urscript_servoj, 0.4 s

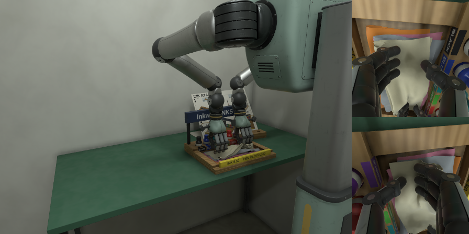R joints 82 21 -122 97 -59 0 -15, 402 -110 42, -20 0 -98, -98 0 20, 13, tips 0 -16 145, 23 15 147, 0 14 146, -23 15 147. L joints 85 16 -123 106 -58 -12 -3, 387 68 57, -4 0 -100, 100 -1 -4, 35, tips 0 27 145, 23 -25 147, 0 -26 147, -23 -26 146. Torso joints 850. Base. Camera -445 653 490, 88 -40 -26, -42 -91 -3
servoj([1.4370, 0.3645, -2.1245, 1.6923, -1.0367, -0.0048, -0.2612]) # right
rq_move(229) # right
set_thumb([0.000, -0.016, 0.145]) # right
set_index([0.023, 0.015, 0.147]) # right
set_middle([0.000, 0.014, 0.146]) # right
set_ring([-0.023, 0.015, 0.147]) # right
servoj([1.4767, 0.2782, -2.1459, 1.8514, -1.0123, -0.2109, -0.0516]) # left
rq_move(184) # left
set_thumb([0.000, 0.027, 0.145]) # left
set_index([0.023, -0.025, 0.147]) # left
set_middle([0.000, -0.026, 0.147]) # left
set_ring([-0.023, -0.026, 0.146]) # left
set_torso([0.850])
set_base([0.000, 0.000, 0.0000])

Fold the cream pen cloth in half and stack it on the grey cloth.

servoj([1.4323, 0.3623, -2.1260, 1.6873, -1.0338, -0.0070, -0.2630]) # right
set_middle([0.000, 0.015, 0.147]) # right
rq_move(183) # left
set_thumb([0.000, 0.028, 0.145]) # left
set_index([0.023, -0.026, 0.147]) # left
set_middle([0.000, -0.025, 0.147]) # left
set_ring([-0.023, -0.025, 0.146]) # left
set_base([0.000, 0.000, -0.0001])
